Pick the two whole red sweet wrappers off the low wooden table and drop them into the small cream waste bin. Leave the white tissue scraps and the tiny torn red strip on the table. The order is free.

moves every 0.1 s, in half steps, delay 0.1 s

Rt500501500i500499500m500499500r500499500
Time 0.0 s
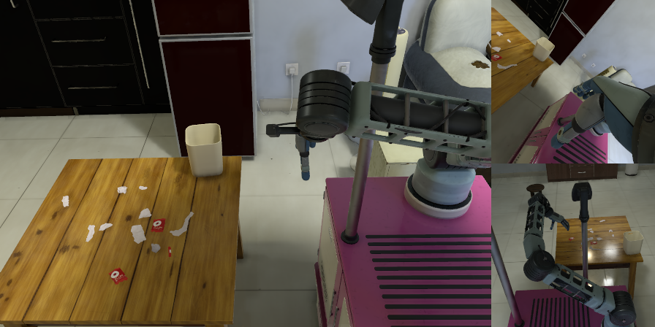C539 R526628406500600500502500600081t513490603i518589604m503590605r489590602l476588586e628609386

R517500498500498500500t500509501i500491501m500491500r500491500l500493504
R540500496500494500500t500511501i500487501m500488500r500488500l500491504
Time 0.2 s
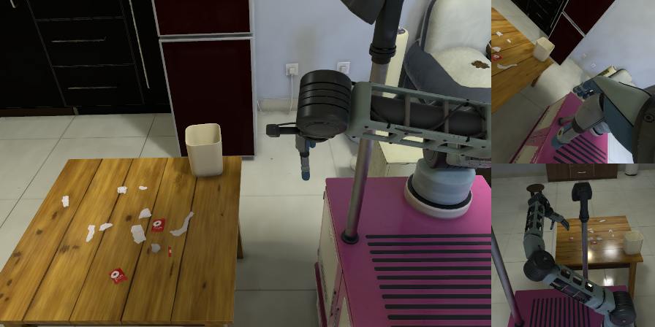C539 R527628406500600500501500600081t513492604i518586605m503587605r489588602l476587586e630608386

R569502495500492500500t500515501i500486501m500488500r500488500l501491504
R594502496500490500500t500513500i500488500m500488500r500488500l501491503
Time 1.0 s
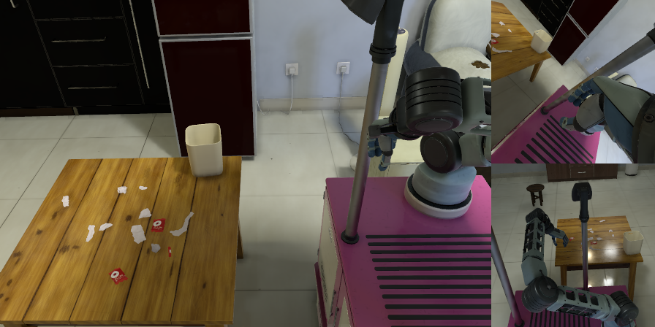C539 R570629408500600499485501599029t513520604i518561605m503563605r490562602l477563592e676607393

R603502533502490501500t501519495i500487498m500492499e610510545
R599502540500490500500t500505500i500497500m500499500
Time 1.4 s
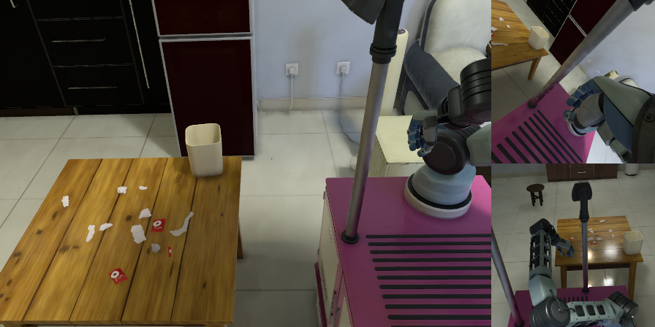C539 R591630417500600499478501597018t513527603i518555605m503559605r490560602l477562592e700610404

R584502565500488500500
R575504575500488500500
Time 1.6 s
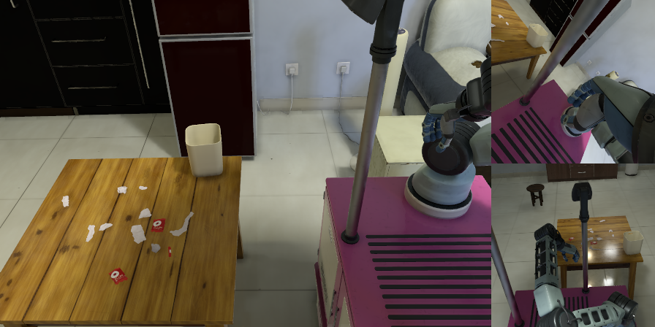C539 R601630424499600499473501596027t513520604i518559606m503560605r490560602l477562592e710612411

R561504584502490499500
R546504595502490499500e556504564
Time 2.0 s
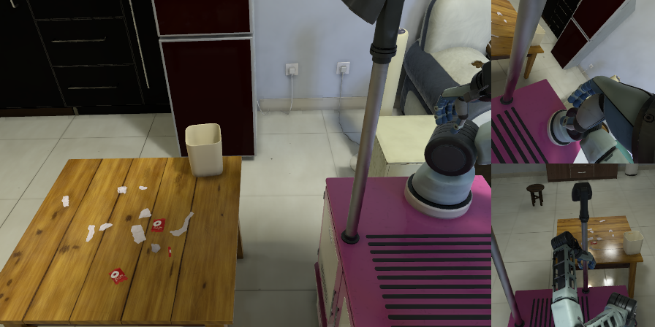C539 R611631445500600499465501594028t513519604i518560606m503560605r490560602l477562592e723613425

R480508602502490499500e500468539
R466508601502490499500e485456533
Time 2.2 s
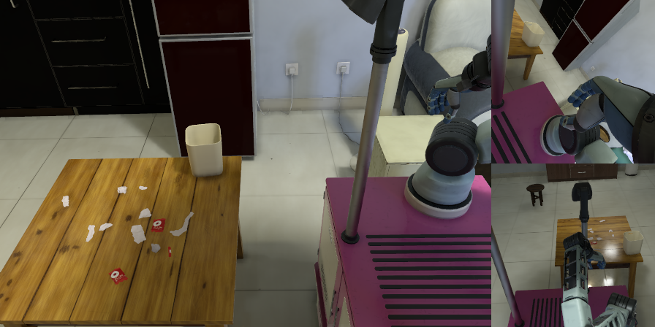C539 R609632456500600499462501592028t513519604i518560606m503560605r490560602l477562592e723609429

R452508597502488501500
R443510593502488501500
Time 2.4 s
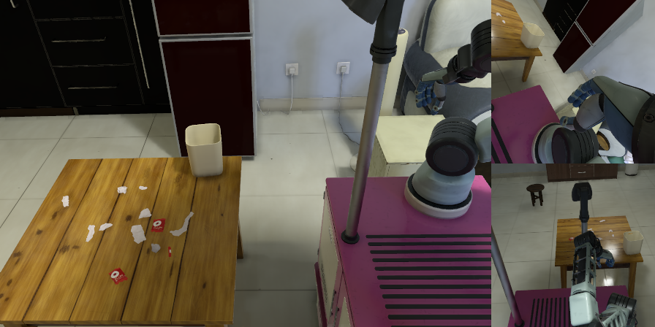C539 R605633467500600499458501591028t513519604i518560606m503560605r490560602l477562592e720604433

R436510587502490501500
R429510583500490500500e437428529
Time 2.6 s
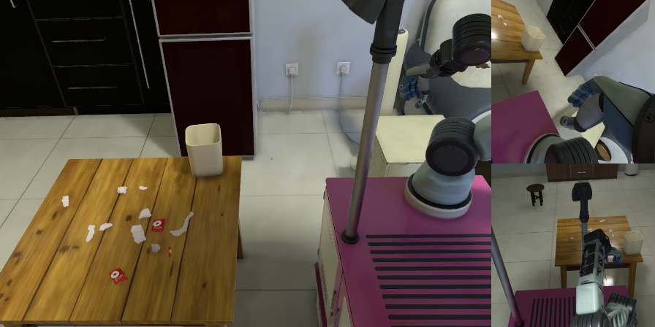C539 R598635477500600500454500589028t513519604i518560606m503560605r490560602l477562592e714597435

R424514577500490500500e427424535
R419516574502490501500e419426535
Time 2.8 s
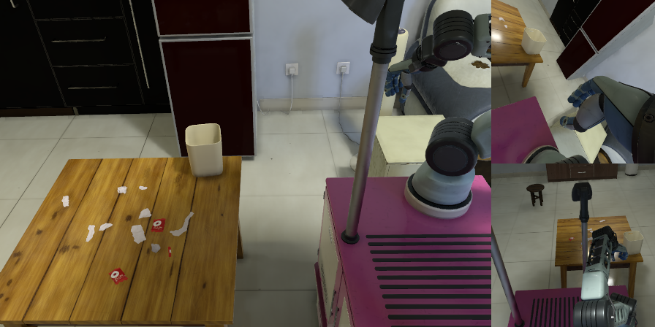C539 R590636485501600499450501587028t513519604i518560606m503560605r490560602l477562592e706588440

R414516567502492501500
R410516559
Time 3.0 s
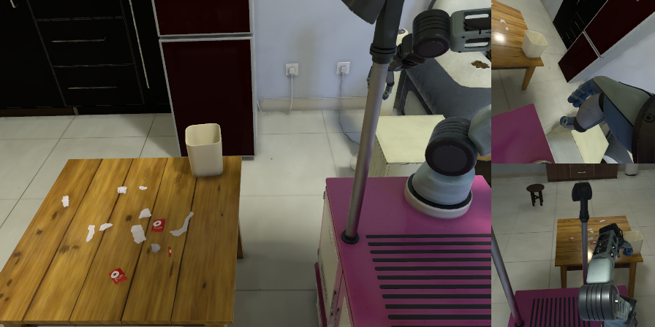C539 R581638493501600500448501585028t513519604i518560606m503560605r490560602l477562592e696580443

R405520554
R404522545
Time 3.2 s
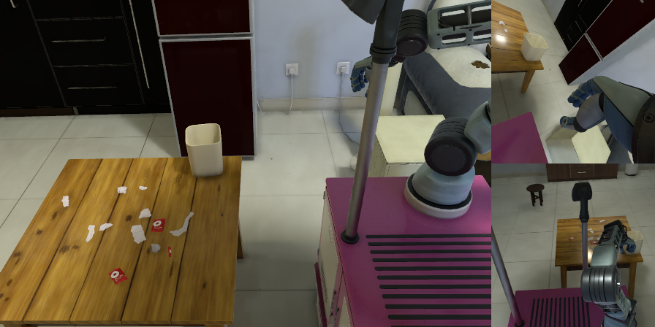C539 R571640499501600500447501585028t513519604i518560606m503560605r490560602l477562592e684573447

R402526534e391452546
R398528527
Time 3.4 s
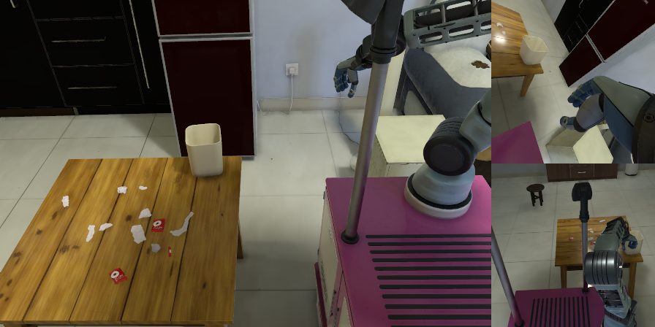C539 R560643503501600500447501585028t513519604i518560606m503560605r490560602l477562592e672567451

R398532519
R398532513
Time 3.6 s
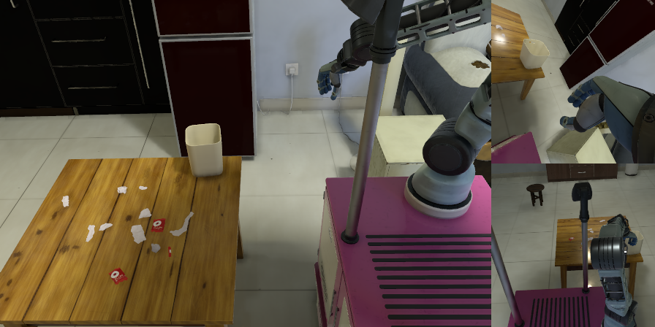C539 R549647505501600500447501585028t513519604i518560606m503560605r490560602l477562592e659563458

R398534504
R400536497
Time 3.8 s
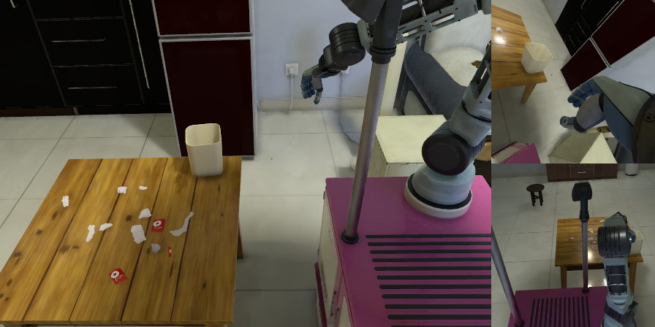C539 R538650506501600500447501585028t513519604i518560606m503560605r490560602l477562592e647561466

R399540490
R400540486
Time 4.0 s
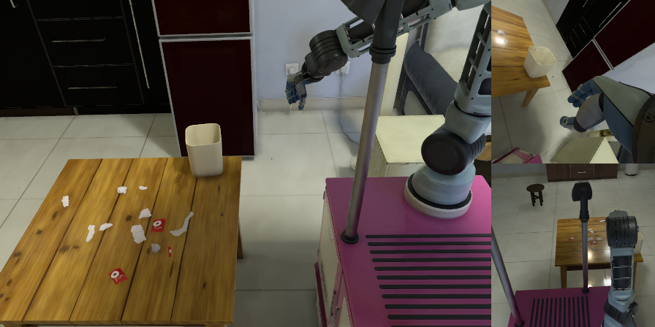C539 R527655505501600500447501585028t513519604i518560606m503560605r490560602l477562592e635560477

R401542483
R404544479e389526585
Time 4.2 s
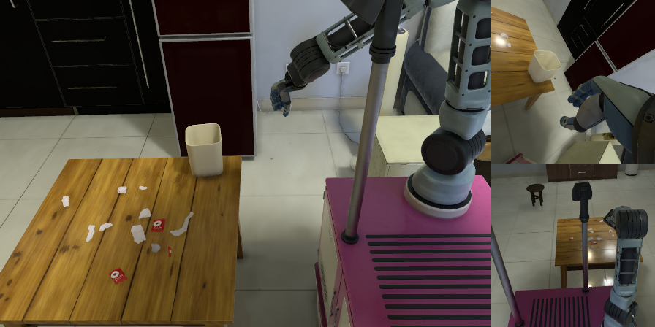C539 R516659503501600500448501585028t513519604i518560606m503560605r490560602l477562592e623562488

R403546475
R406546471
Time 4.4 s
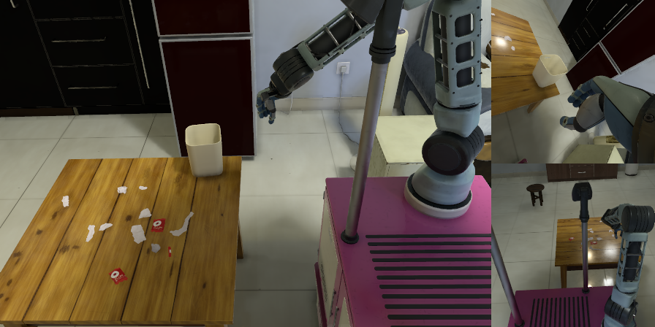C539 R505665500501600500447501585028t513519604i518560606m503560605r490560602l477562592e610565496

R410546472
R409550470
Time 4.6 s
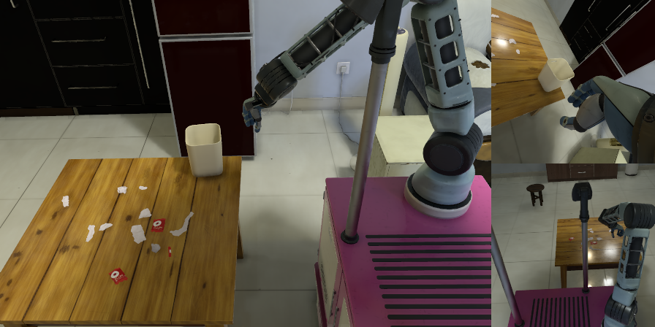C539 R495670497501600500448501585028t513519604i518560606m503560605r490560602l477562592e598571501

R413548469
R413548469
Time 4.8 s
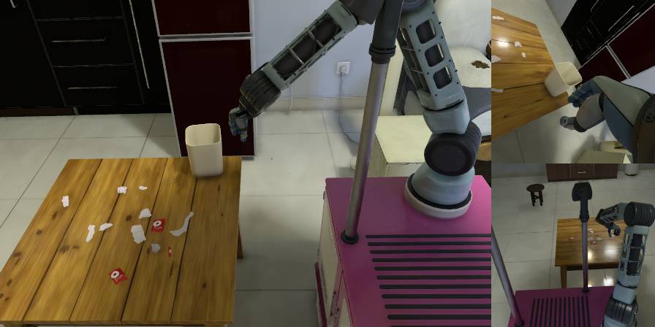C539 R485676494501600500447501585028t513519604i518560606m503560605r490560602l477562592e587576503

R413550467
R414552465
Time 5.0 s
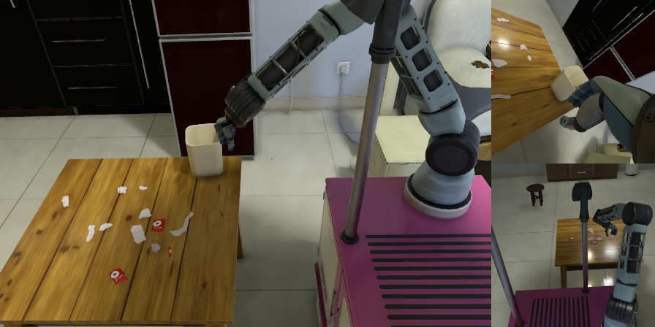C539 R476681491501600500447501585028t513519604i518560606m503560605r490560602l477562592e576583504

R414554465e410570495
R416554466e417572493
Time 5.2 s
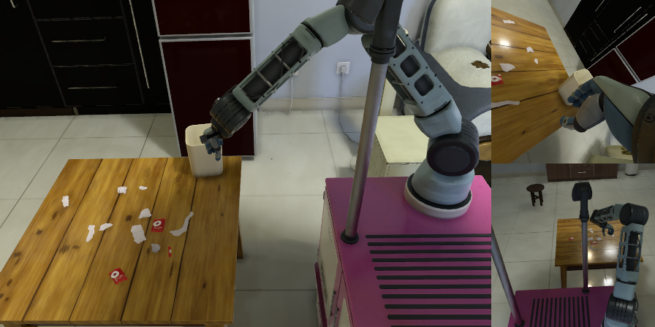C539 R466687487501600500447501585028t513519604i518560606m503560605r490560602l477562592e566591503

R418554466e422574484
R416556464e424578476
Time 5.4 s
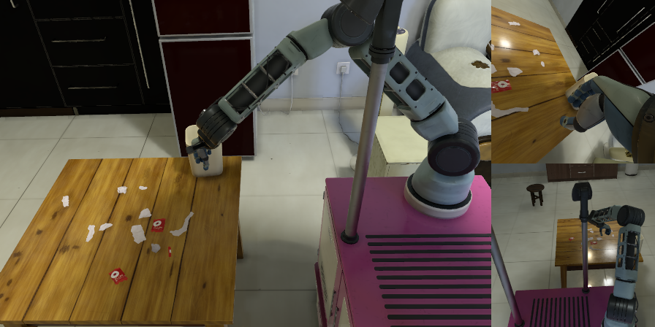C539 R456694483501600500447501585028t513519604i518560606m503560605r490560602l477562592e557599502

R420556467e428580473
R420558467e431586470
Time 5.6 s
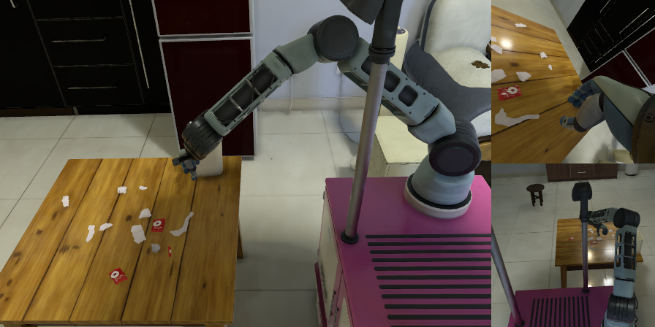C539 R447700479501600500448501585028t513519604i518560606m503560605r490560602l477562592e549608499

R420560467e434590466
R421564469e439596463
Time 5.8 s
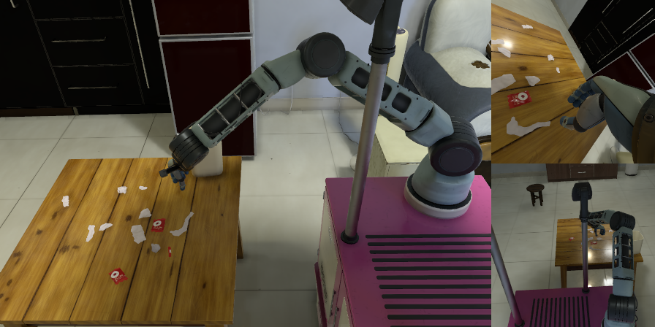C539 R438707476501600500447501585028t513519604i518560606m503560605r490560602l477562592e542618495

R427566477e447596464
R432568482501500502500e452598463
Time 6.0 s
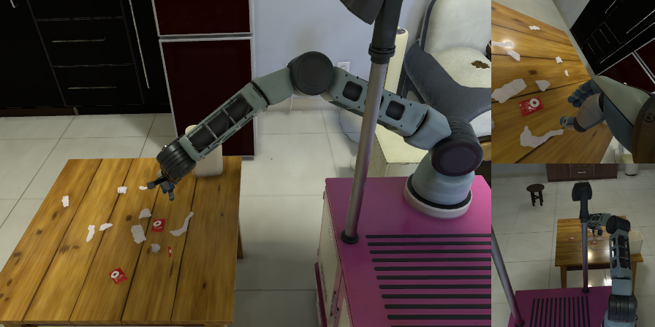C539 R430715473501600500447501585028t513519604i518560606m503560605r490560602l477562592e536629491

R445560488
R461546492
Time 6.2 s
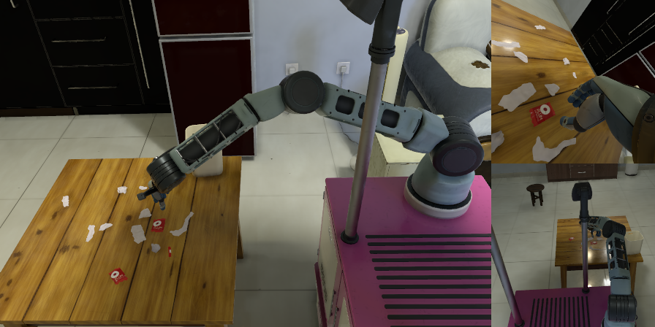C539 R424722472501600500448500585028t513519604i518560606m503560605r490560602l477562592e531639487

R476528496
hold
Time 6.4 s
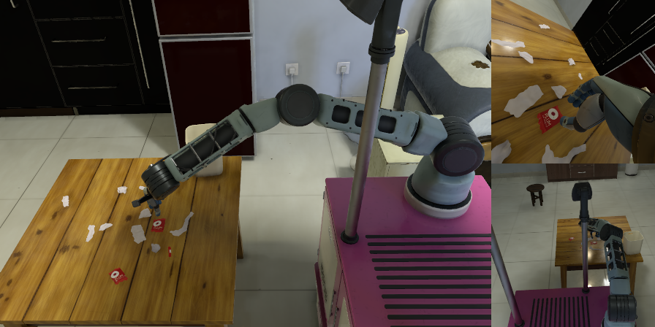C539 R421726471501600500447500585028t513519604i518560606m503560605r490560602l477562592e530644485

hold
hold
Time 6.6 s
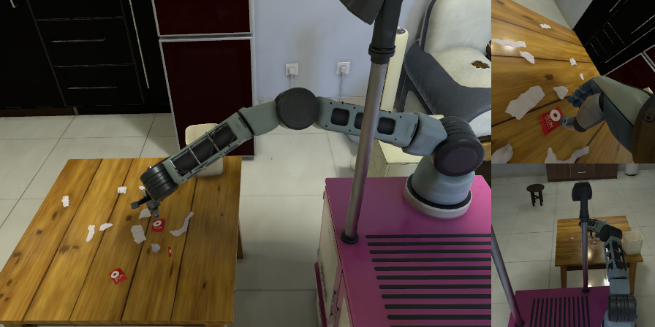C539 R420726471500600500447500585028t513519604i518560606m503560605r490560602l477562592e529644485

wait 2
R502496499
hold
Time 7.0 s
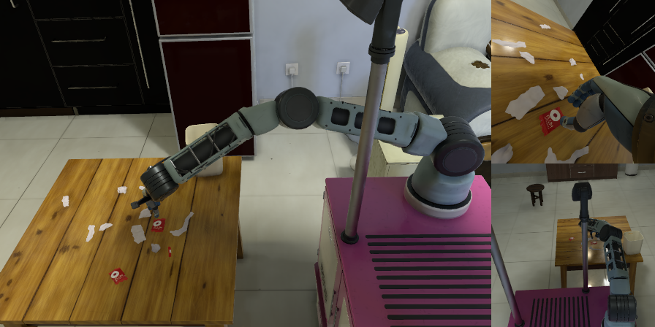C539 R420726471500600500447500585028t513519604i518560606m503560605r490560602l477562592e530644485

hold
R502500499
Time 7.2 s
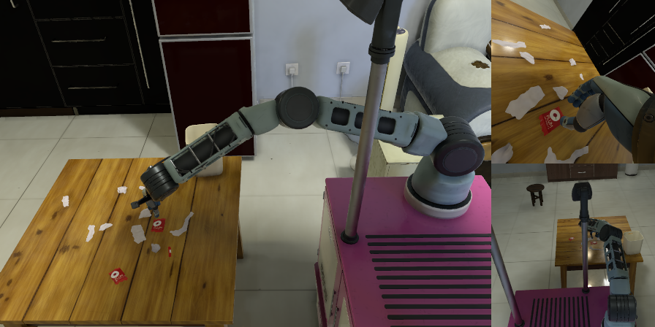C539 R421725471500600500447500585028t513519604i518560606m503560605r490560602l477562592e530644485

R503514497
R503530497
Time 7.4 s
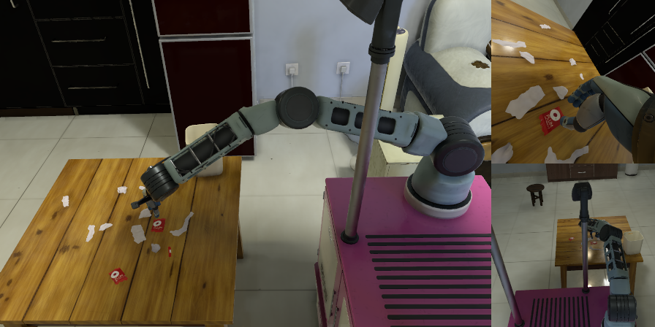C539 R421727471500600500448500585028t513519604i518560606m503560605r490560602l477562592e529645485

R505542497
R505546497
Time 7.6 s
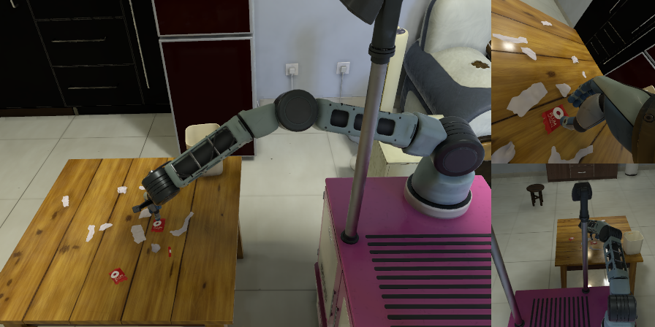C539 R421731471500600500448500585028t513519604i518560606m503560605r490560602l477562592e529647485

R503544497
R501536498
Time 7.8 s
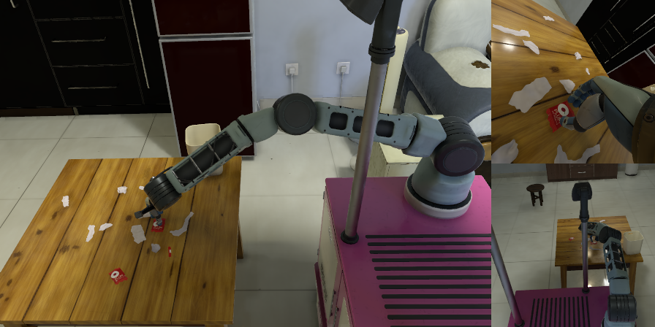C539 R421737471500600500447500585028t513519604i518560606m503560605r490560602l477562592e528650484

R500524500
R502516501
